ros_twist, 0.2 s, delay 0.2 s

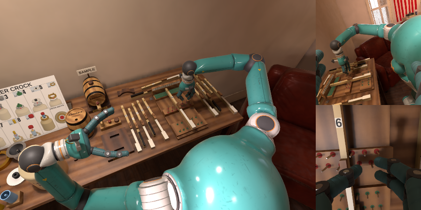R 500 -188 110, 8 -8 -99, -10 -99 7, 17, tips 0 -18 145, 12 17 147, -12 17 147. L 279 273 393, -8 -99 -7, -93 10 -35, 126, tips 0 75 145, 12 -74 147, -12 -74 147. Base. Camera -67 314 893, 57 -32 -75, -49 -87 0

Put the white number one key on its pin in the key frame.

right_twist: {linear: {x: 0.028, y: -0.205, z: -0.013}, angular: {x: 0.04, y: 0.11, z: 0.02}}
right_gripper: {position: 0.017}
right_thumb: {thumb_x: 0.000, thumb_y: 0.000, thumb_z: 0.000}
right_index: {index_x: 0.000, index_y: 0.000, index_z: 0.000}
right_middle: {middle_x: 0.000, middle_y: 0.000, middle_z: 0.000}
left_twist: {linear: {x: 0.000, y: 0.000, z: 0.000}, angular: {x: 0.00, y: 0.00, z: 0.00}}
left_gripper: {position: 0.126}
left_thumb: {thumb_x: 0.000, thumb_y: 0.000, thumb_z: 0.000}
left_index: {index_x: 0.000, index_y: 0.000, index_z: 0.000}
left_middle: {middle_x: 0.000, middle_y: 0.000, middle_z: 0.000}
cmd_vel: {linear: {x: 0.000, y: 0.000}, angular: {z: 0.00}}
